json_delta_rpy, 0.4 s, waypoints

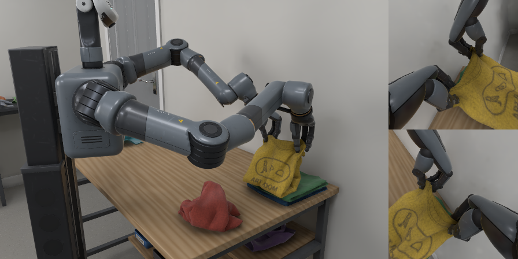R 691 -100 961, -1 -1 -100, 67 75 -2, 1, tips 14 35 124, 24 51 125, 6 53 127, -13 48 121. L 639 17 956, -1 0 -100, -99 10 1, 2, tips 16 -36 123, 24 -57 125, 6 -53 127, -13 -48 121. Base. Camera 187 -1064 1335, 15 95 -29, 99 -17 -2

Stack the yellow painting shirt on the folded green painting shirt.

{"right": {"position": {"x": 53.9, "y": 27.2, "z": -65.9}, "rotation": {"roll": 1.6, "pitch": -1.6, "yaw": -3.0}, "grip": 0.00, "thumb": {"thumb_x": 9.4, "thumb_y": 42.9, "thumb_z": -23.5}, "index": {"index_x": -2.0, "index_y": -27.4, "index_z": -14.1}, "middle": {"middle_x": 0.0, "middle_y": -17.4, "middle_z": -9.9}}, "left": {"position": {"x": 52.9, "y": 27.5, "z": -68.6}, "rotation": {"roll": 0.0, "pitch": -0.1, "yaw": 0.0}, "grip": 0.00, "thumb": {"thumb_x": 7.1, "thumb_y": -40.1, "thumb_z": -22.1}, "index": {"index_x": -2.0, "index_y": 24.7, "index_z": -12.5}, "middle": {"middle_x": 0.0, "middle_y": 17.6, "middle_z": -10.1}}}
